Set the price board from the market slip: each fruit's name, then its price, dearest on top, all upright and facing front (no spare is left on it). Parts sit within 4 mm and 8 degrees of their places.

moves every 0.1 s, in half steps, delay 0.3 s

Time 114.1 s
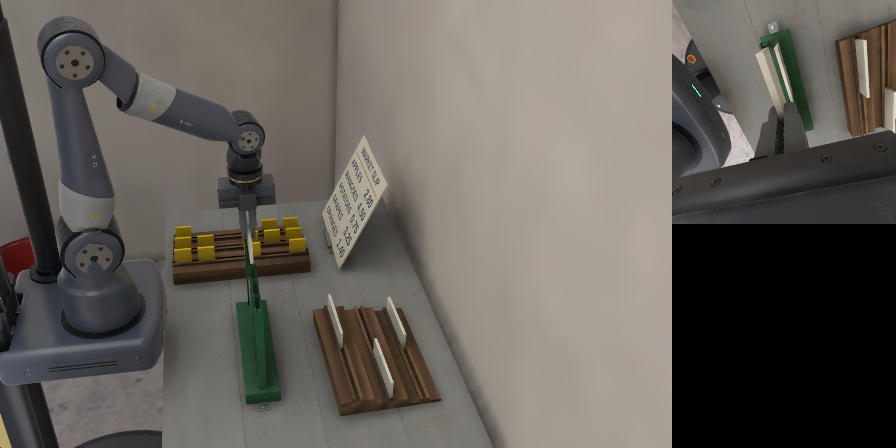C533 R456719561500600500598500518005e393611535

R499582497
R499580497
R498556499
R498528499500500500517
hold
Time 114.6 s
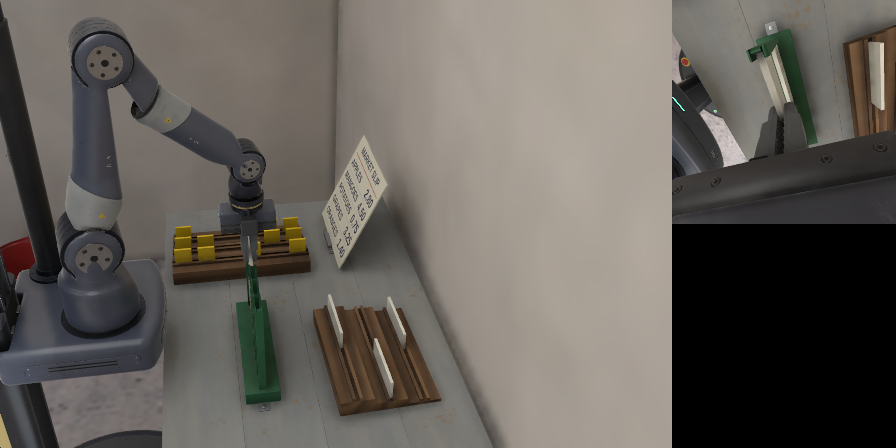C533 R456737561500600500598500517005e408614541

hold
hold
hold
hold
hold
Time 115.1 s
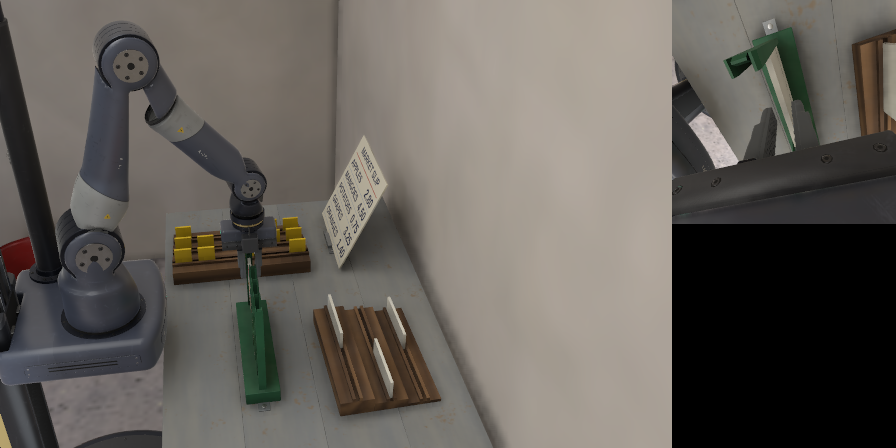C533 R456742561500600500598500517022e411615542

hold
R501502498
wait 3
R498490499
R498474499
R500446500
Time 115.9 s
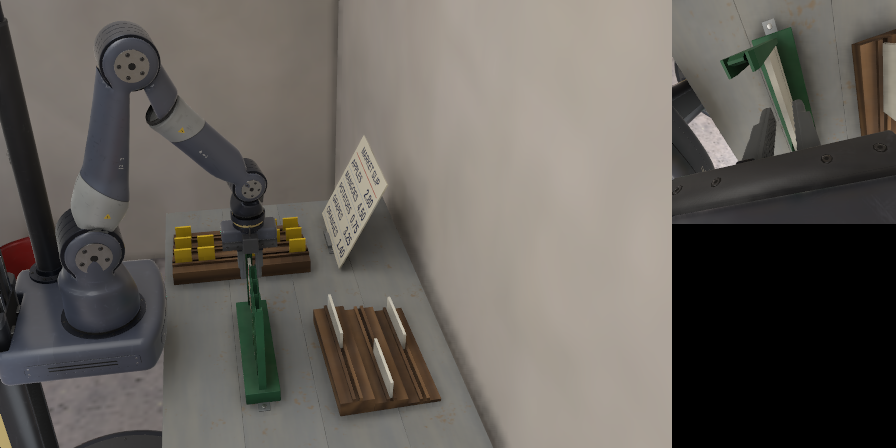C533 R456743561500600500598500517022e411615542

R500422500
R501410503500498500500
R500414512500492500500
R502438539500476500500
R504462568500460500500
